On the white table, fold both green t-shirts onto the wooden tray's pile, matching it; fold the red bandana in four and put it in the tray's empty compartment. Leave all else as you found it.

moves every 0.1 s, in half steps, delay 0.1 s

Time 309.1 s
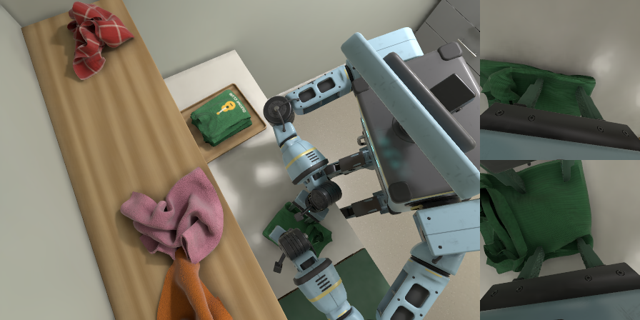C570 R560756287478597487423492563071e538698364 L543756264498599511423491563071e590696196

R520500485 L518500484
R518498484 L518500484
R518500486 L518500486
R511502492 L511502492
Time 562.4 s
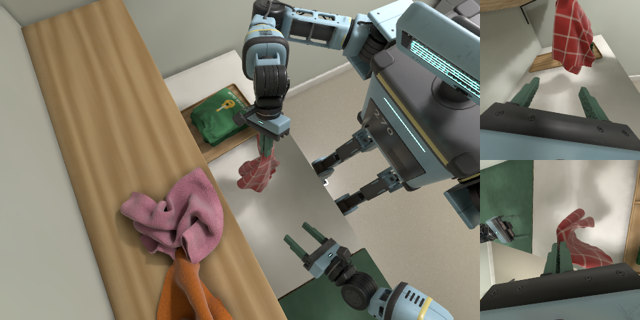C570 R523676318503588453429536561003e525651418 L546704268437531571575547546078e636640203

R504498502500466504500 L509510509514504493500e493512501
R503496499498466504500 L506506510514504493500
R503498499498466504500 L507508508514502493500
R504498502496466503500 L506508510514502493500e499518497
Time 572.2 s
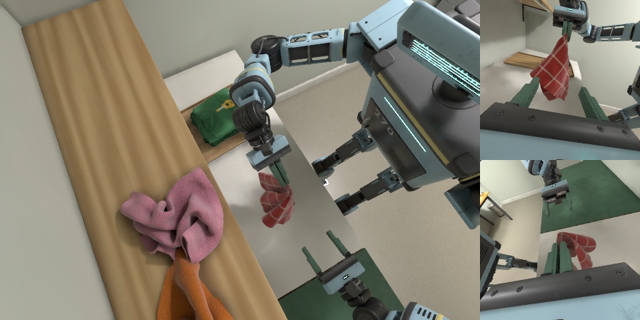C570 R538685297547557432415508448003e527676407 L560699260449517584586500551078e646641201

R510550478508508511500 L520484472500502500500e535500496
R502554496510508511500 L515484483e528500498
R493560514511506510500 L511488492500502500500e516504499
R488560525509504509500 L509490495
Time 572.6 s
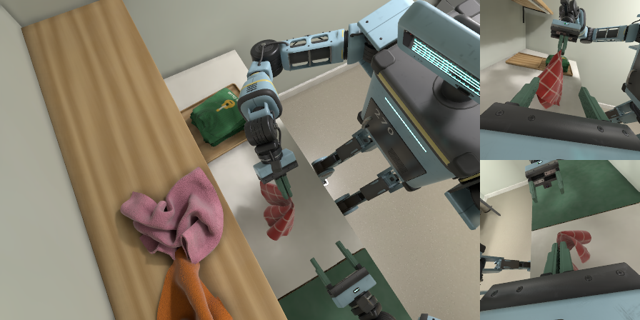C570 R540695292538564434412505454003e527677403 L564696253450517585586500551078e653641200

R486554529507504508500 L504488495
R485558533508504506500 L504496497
R485554533507504508500 L503496499
R484554534507502508500
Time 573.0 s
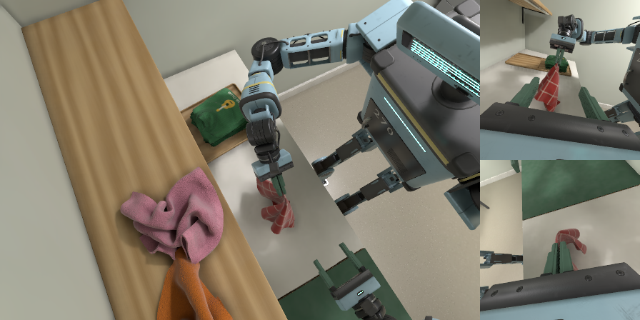C570 R538708298533570437410503457003e528680408 L565694252451517585587500550078e656641200

R483550536508500506500 L500498500
R479550539508502506500
R481548540506502505500 L499500497
R482548538506500505500 L501500498
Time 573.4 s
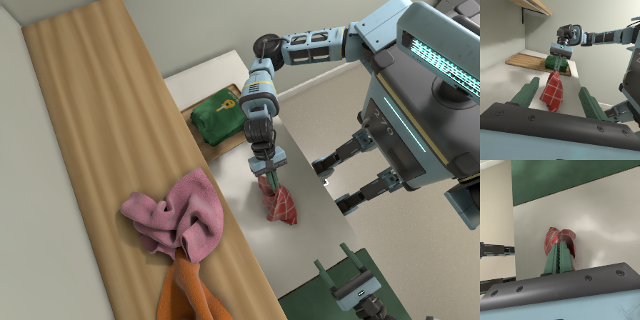C570 R534719305528575441409501458003e530682414 L566694252451517585587500550078e656641200

R482548538506500505500e508502526
R482550538506500505500e509502524 L500498500
R482550538507500503500e509504522
R481550535507500503500 L500498500
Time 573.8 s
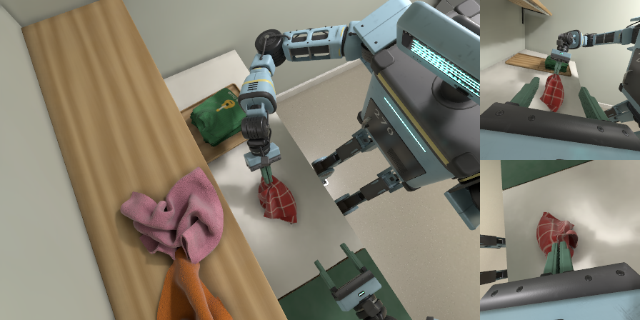C570 R530729314525579444409500458003e532683420 L566693252451517585587500550078e656641200

R481550535507500503500
R482552538507500503500
R482550538506500505500 L501498498
R483548536506500505500
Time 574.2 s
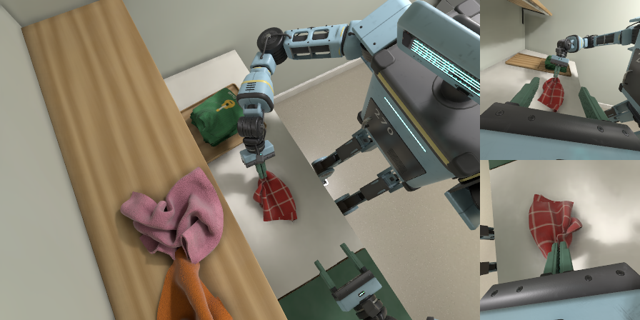C570 R526740322524582448409500458003e534685424 L566693252451517585587500550078e656640200

R487538527505500503500
R491526518
R496514509502500501500
R498504504
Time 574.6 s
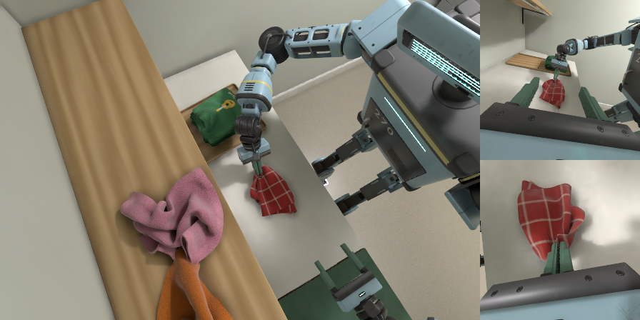C570 R524748328522585451409499458003e536687426 L566693252451517585587500550078e656640200

hold
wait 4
R498500499
hold
hold
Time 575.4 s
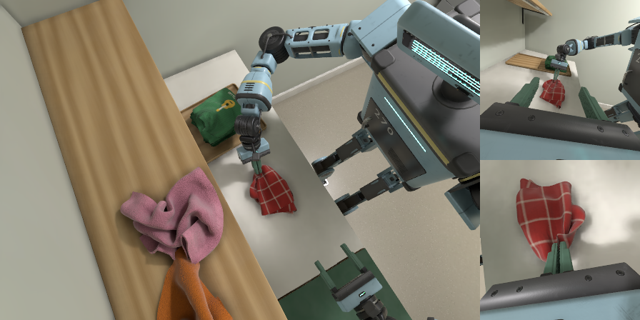C570 R523749328522585452409499458003e536687426 L566693252451517585587500550078e656640200

hold
R500500500500500500533
hold
hold
hold
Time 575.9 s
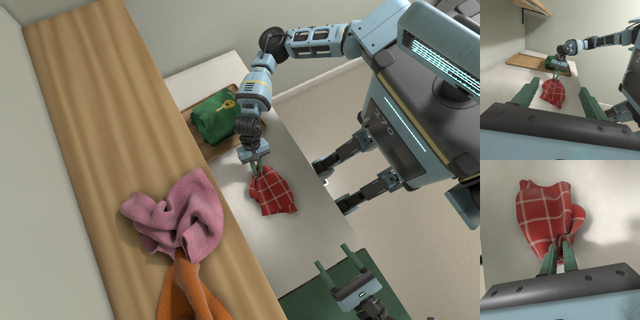C570 R523749328522585452409499458020e536687426 L566693252451517585587500550078e656640200

hold
hold
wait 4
R495480511
R491460518
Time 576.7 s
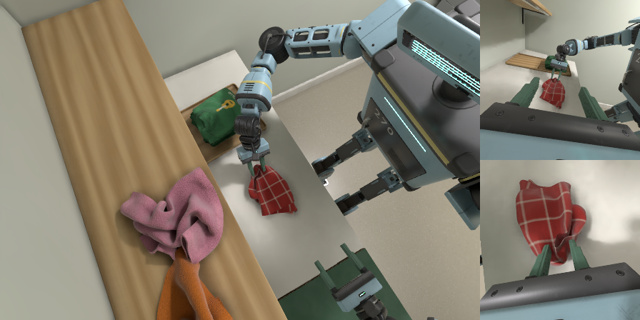C570 R523749328522585452409499458036e536687426 L566693252451517585587500550078e656640200

R494442508507500503500
R499438488517500506500
R504446464524498509500
R508464451530498512500
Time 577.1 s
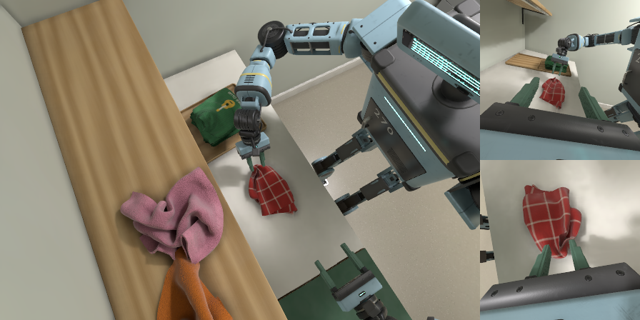C570 R522738329520588456409500458036e534681426 L566693252451517585587500550078e656640200

R511480443533500515500
R510492441533500515500
R514502433529498514500
R518506424525496512500
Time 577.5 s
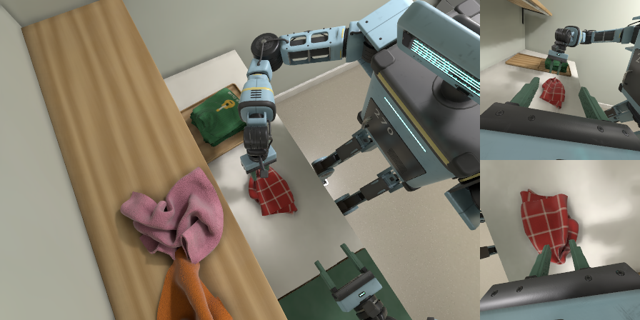C570 R524733318510597478409500458036e527677407 L566693252451517585587500550078e656640200

R520510421524496511500
R521512423520496509500
R517514440514498507500
R512512459510498507500
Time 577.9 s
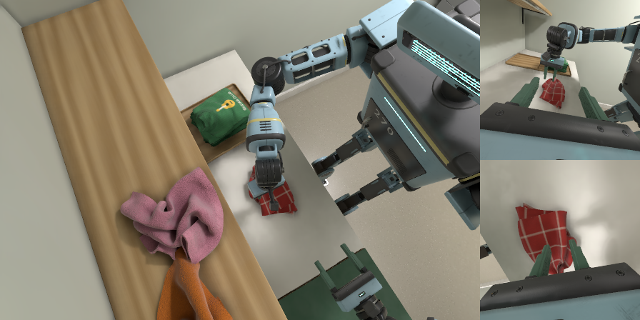C570 R527735302503600496411501455036e528676381 L566693252451517585587500550078e656640200

R505508480
R501502494
hold
hold
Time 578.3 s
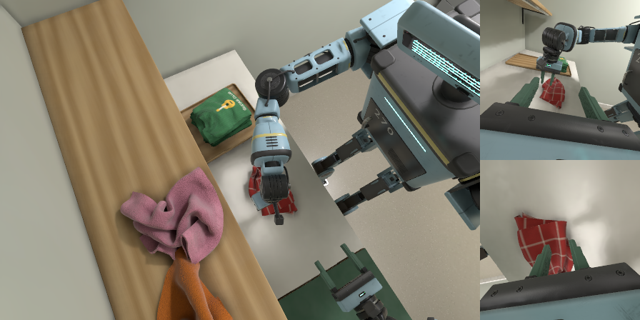C570 R529736296500600500411500455036e530675373 L566693252451517585587500550078e656640200

R503514499500502500497
R506532496500504500500
R507548494500506500500
R507554494500508500500
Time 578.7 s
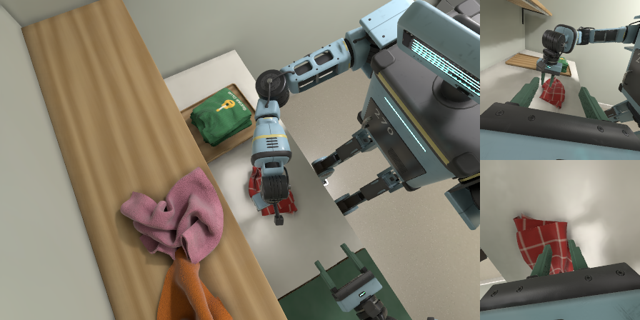C570 R529740296500600500410500456033e531677372 L566693252451517585587500550078e656640200

R510558494498508499500
R510556494498508499500
R506546496500506500500
R504532497500504500500
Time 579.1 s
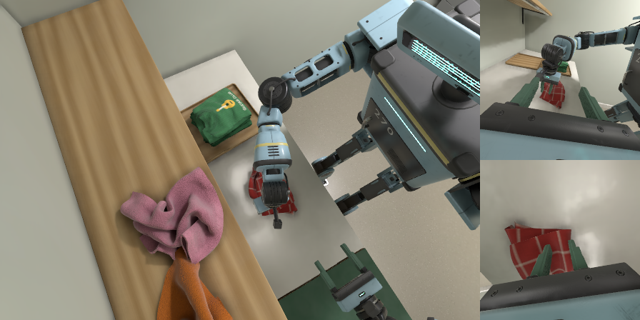C570 R531751294501600500408500461033e534683371 L566693252451517585587500550078e656640200

hold
R500504500
hold
hold
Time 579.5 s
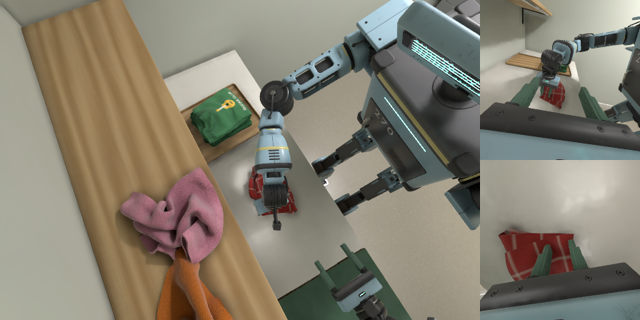C570 R532756294501600500407500463033e535685370 L566693252451517585587500550078e656640200

R500502500
R500504500
R500506500
R501506498
R501506498
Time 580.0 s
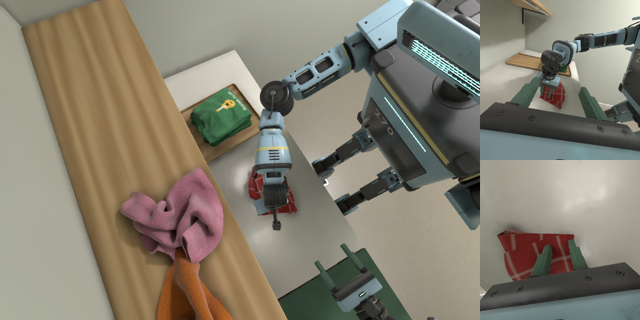C570 R531756294501600500407500463033e535685370 L566693252451517585587500550078e656640200

R500508500
R499508502
R499508502
hold
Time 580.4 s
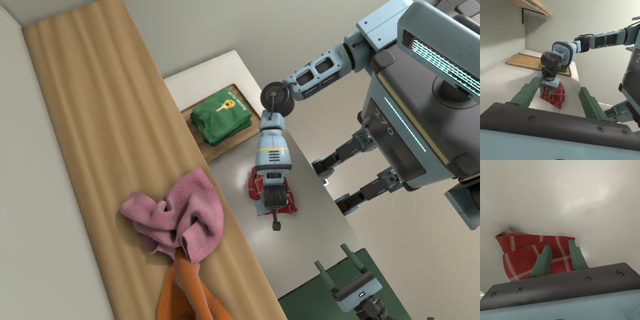C570 R532758294501600500407500462033e535686369 L566693252451517585587500550078e656640200

hold
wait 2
R500502500
R500504500
R500506500
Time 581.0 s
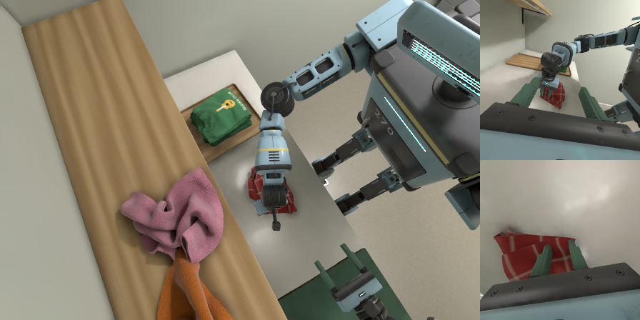C570 R531759294501600500407500463033e536686369 L566693252451517585587500550078e656640200

R500506500
hold
R502508501
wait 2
R500506500500500500491
hold
R500506500500500500491
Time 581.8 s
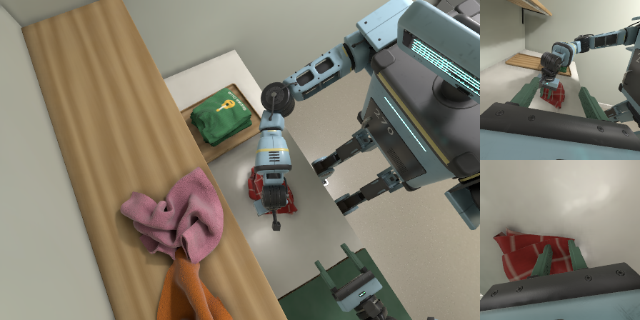C570 R531759294500600500407500463025e536686369 L566693252451517585587500550078e656640200

hold
R500506500500500500492
hold
R499506502500500500497
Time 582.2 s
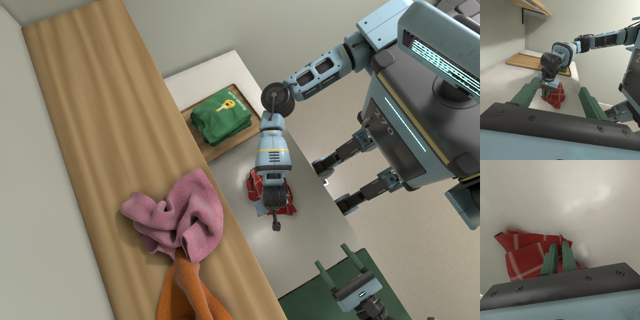C570 R532759294500600500407500462009e536686369 L566693252451517585587500550078e656640200

hold
R501506503500500500497
hold
hold
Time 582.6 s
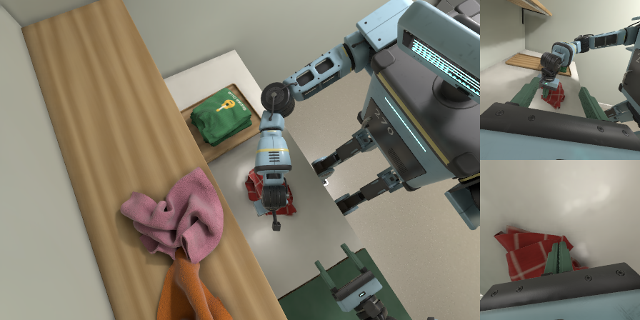C570 R531759294500600500407500462002e536686369 L566693252451517585587500550078e656640200

hold
R500508500
hold
R501506503
hold
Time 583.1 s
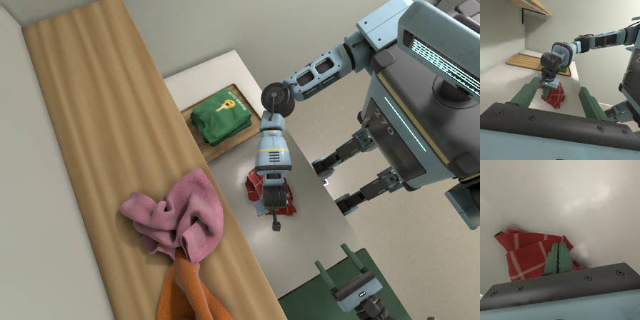C570 R531759294500600500407500462002e536686369 L566693252451517585587500550078e656640200

hold
hold
R500498500
R500494500
R500484500
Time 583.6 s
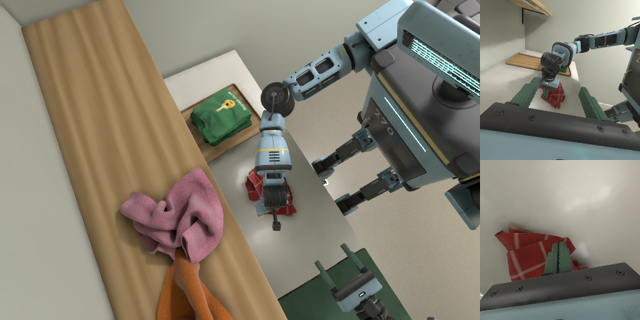C570 R532758294500600500407500462002e536686369 L566693252451517585587500550078e656640200

R499476502
R499468502
R500464500
R501462498
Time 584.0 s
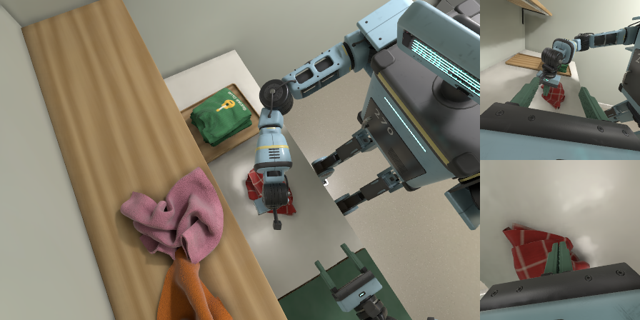C570 R531753294500600500407500463002e534684370 L566693252451517585587500550078e656640200

R501464498
R500468500
R500476500
R500488500
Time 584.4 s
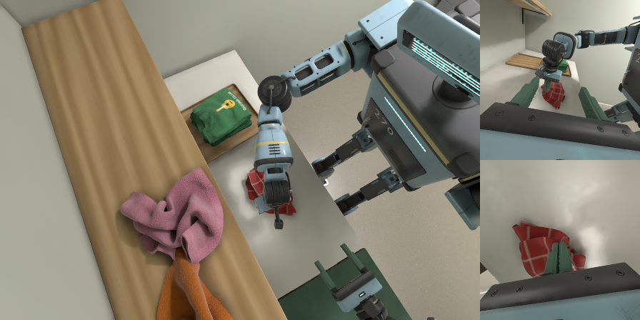C570 R532745294500600500407500463002e533681371 L566693252451517585587500550078e656640200

hold
hold
hold
R499484502497500501500 L499498502
R500466504495500502500
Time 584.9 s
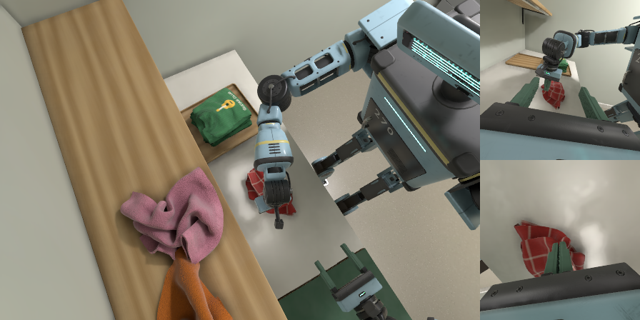C570 R532744294500600500407500463002e532680371 L566693252451517585587500550078e656640200

R499450506492500503500 L498496504502502501500
R501444507490498502500 L498496504
R498440508489498504500 L497496505502502501500
R498438508489498504500 L497496505504502502500
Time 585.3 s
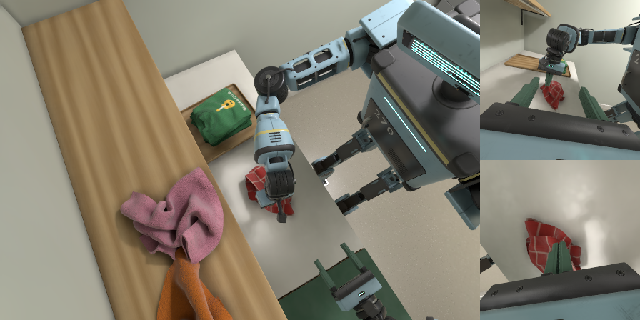C570 R531733295498600493408495462002e530676376 L565692252451516586587500549078e656640200

R500440509489498504500 L497498507
R499438511490500502500 L497498507502500501500
R499438511490500502500 L497496507502502501500
R498440510489498504500 L497498507502502501500
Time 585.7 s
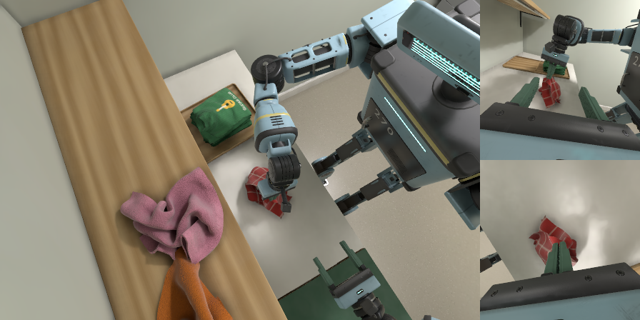C570 R531720298495599485408490462002e527671382 L565691254452514587587500549078e655641200

R496442514489498504500 L495498506504500502500
R498440514490498502500 L495498506504500502500
R498440514490498502500 L494498508
R497440516490498502500 L494498508502502501500
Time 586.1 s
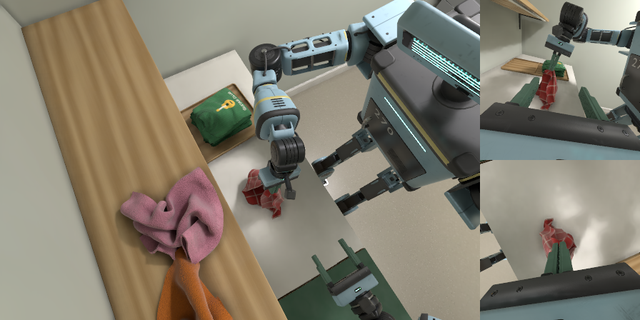C570 R531707300493597477409485462002e525666388 L564691255453512587588500548078e653641200

R496440518490498502500 L493498510504502502500
R496440518490498502500 L493498510504500502500
R496440518492498503500 L492498512504500502500
R496440518492498503500 L492498512504500502500
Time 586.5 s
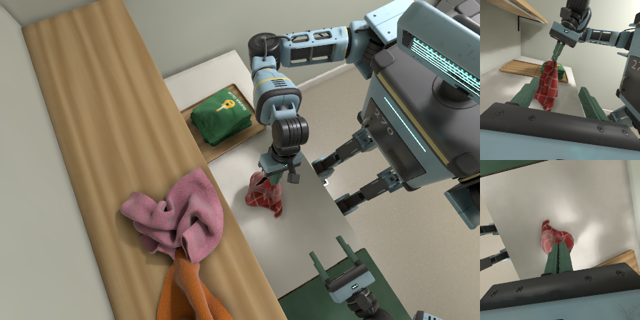C570 R530694304492595470410480462002e523661394 L562691257453510588588500547078e651642200

R496442518490498502500 L492500512504500502500
R497440516490498502500 L491498514
R497440516492498503500 L491498515504500502500
R497440516492498503500 L490498517504502502500
